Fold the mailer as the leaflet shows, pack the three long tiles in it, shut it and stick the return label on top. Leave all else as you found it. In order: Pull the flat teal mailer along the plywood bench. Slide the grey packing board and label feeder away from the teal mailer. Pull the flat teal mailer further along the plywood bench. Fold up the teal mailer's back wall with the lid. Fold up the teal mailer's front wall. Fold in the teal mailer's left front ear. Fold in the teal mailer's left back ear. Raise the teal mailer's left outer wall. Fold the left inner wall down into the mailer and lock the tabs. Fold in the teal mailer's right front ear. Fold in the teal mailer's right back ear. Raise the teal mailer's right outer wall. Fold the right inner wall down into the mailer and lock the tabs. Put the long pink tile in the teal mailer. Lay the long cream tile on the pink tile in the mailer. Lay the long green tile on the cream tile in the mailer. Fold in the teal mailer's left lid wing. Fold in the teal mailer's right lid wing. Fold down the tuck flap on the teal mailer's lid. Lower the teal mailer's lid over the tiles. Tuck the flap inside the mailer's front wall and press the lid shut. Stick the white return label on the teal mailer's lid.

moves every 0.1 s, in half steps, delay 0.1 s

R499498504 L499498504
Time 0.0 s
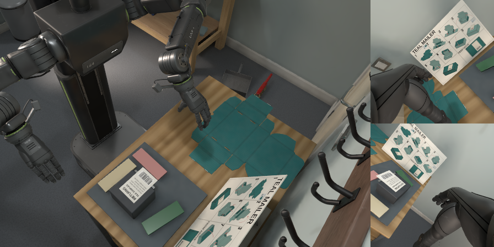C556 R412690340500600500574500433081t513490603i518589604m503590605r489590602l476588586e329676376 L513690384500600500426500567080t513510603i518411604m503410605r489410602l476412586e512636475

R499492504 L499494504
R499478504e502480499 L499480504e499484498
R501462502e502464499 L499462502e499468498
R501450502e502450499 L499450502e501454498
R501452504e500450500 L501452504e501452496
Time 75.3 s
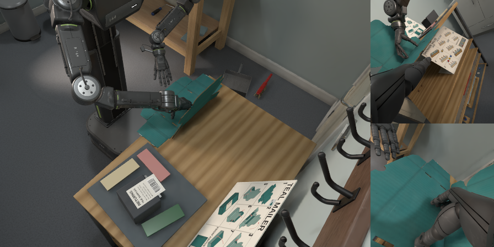C556 R507759441500600501570499571073t512496605i517579607m504583605r490583602l477584588e423692411 L479776500507597478473523593025t547413563i523379582m503371586r485379581l467399574e513708582

Rt501512502i500502500m500497501l500500501 L506492405
Rt501521502i500497501m500495501 L506458443
L505438480501500501500
R497518500 L507428498504500501500r500501501
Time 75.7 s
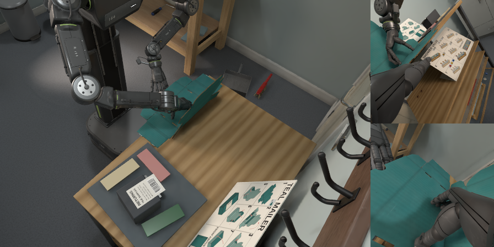C556 R507759441500600501571499571072t513497605i517580607m504583604r490583602l477583588e423692411 L478776486508597476471526592025t547413563i523379582m503371586r485379582l467399574e513712574

Rt501522501i500495501m500494501 L514426502509500502500r500501501
Rt501522500i500494501m500493501 L524424500513500504500r500499499e541466497
L531428496517500505500r499497497e546462488
L539430490520500505500r498495496e550460478
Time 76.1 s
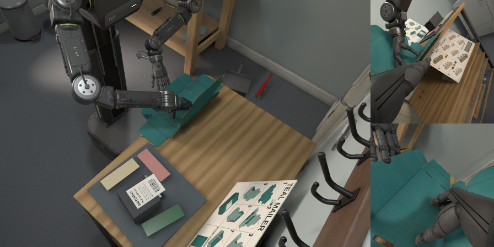C556 R507758441500600500571500571066t513502606i517579607m503582605r490583602l477583588e423692411 L480765487506598480471520593025t547413563i523379582m503371586r487384587l467399574e518707574

Rt500515500i500496501m500495501 L546438483524500506500r498495495
Rt499508500i500499500m500498500 L553444475526500507500r497495494l499497496
Rt499502500i500501499m500499500 L560452471530500509500r497493492
Rt499499500i500503499m501500500 L567460469532500510500r496494493l499497495
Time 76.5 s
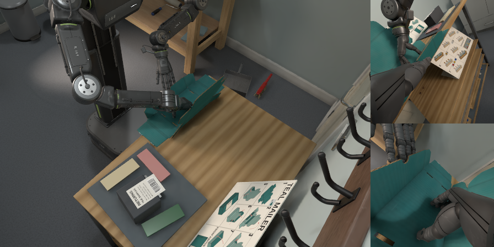C556 R507758440499600500571501571059t513506606i517577607m503580605r490583602l476583588e424692411 L487756485502600494471507595024t547413563i523379582m505373587r488383586l467399574e526702569

R494520500503498500500t499496500i501505499m501501501 L567472469534500510500r495493493l500498497
Rt499495500m501502501 L563484473534498510500m498498499r494493491l500501500
Rt499494500i501506499 L547504481527498509500r494495493
Rt499493499m500503500 L532520486519498506500m499499499r494496494
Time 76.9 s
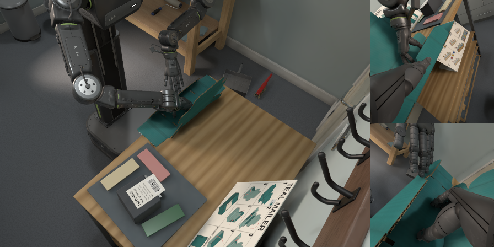C556 R507758441499600500571501571061t513506606i517579607m503579605r490583602l477583588e424692411 L496752481497599511471488595025t547413563i523379582m505371586r486377581l467399575e531696562

L519532491513498504500m497498498l500497496
Rt499493499i500502499 L513538495510498504500m496499498e499502483
R493520499t500493499 L510534495m495500500r499498497
Rt501493499 Lm495502503r500500499
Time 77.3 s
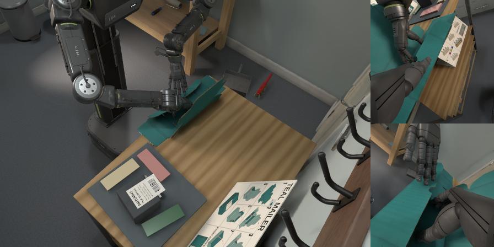C556 R507758441499600500570501571065t511504606i517583606m502580605r490583602l476583588e424692411 L499755481495599516472483595027t547413563i523379582m506366579r482374576l467399575e531696560

Rm501503501 Lm494504506r501501501l499498497
Lr501501501
Lm494506508r502504505
Lm493507509r503505506
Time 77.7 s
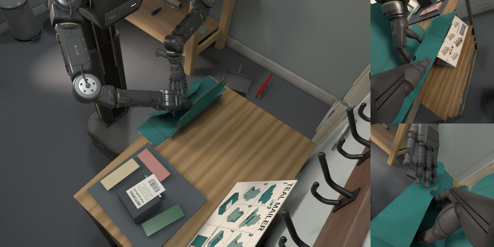C556 R507758441500600500570500571067t511502605i517583606m502580605r490583602l476583588e424692411 L499756480496599515472485595028t547413563i523379582m506366578r482373574l467399574e531696560

L507516495513496504500m493508509r503505507
L506524497m493509510r502505507
L506530497r502505506
L507532498m493512513r501504505
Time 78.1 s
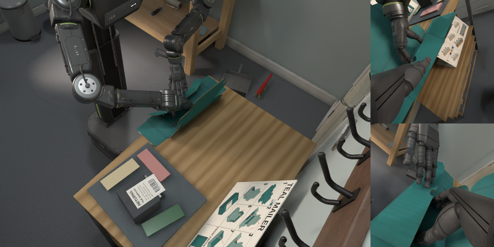C556 R507758441500600500570500571067t511502605i517584606m502580605r490583602l476583588e424692411 L499756480496599514472486595027t547413563i523379582m505366579r485376579l467399574e531696560

Lm493513514r501503503
Lm493514515
Lm493516516r500503504
Lm493517517
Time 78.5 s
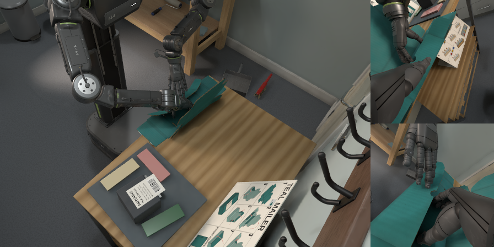C556 R507758441500600500570500571068t510502605i517584606m502581605r490583602l476583588e424692411 L499757480497599512472488595028t547413563i523379582m504366578r486377579l467398574e531697561

Lm493518518
Lm493518519r499504505l500501500
Lm493519519r499505506
Lm493520520
Ll499497496
Lm493521520r499504505
Lm493522520r498504505
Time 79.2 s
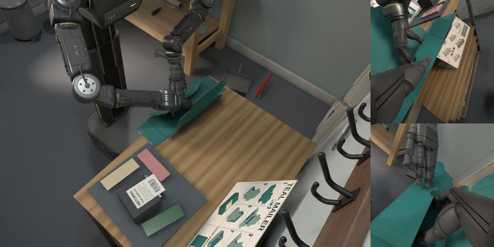C556 R507758441500600500570500571067t510502605i517584606m502581605r490583602l476583588e424692411 L499757480498599511472488595027t547413563i523379582m504367580r486378582l467400575e531697561

Lm493523521r498503504
Lr498504504
Lm494524522l500498497
Lm494525522r499503503
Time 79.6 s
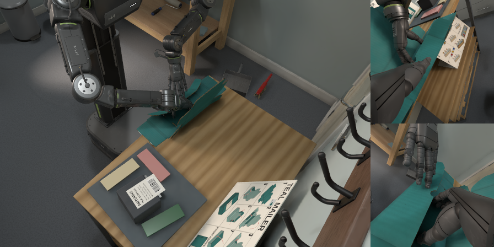C556 R507758441500600500570500571067t510502605i517584606m502581605r490583602l476583588e424692411 L499757480498599511472489595027t547413563i523379582m503367581r485381585l467399574e531697561

Lm494526522
Lm494525521
Lm494525522r499501500
Lm494526522r499501499
Lr499500499
Lm495527523r499500498
Lm495528523r499499497
Lm495529523r499498496
Lm495530524r498497495
Lr498497494
Lr498496493
Lr498496492
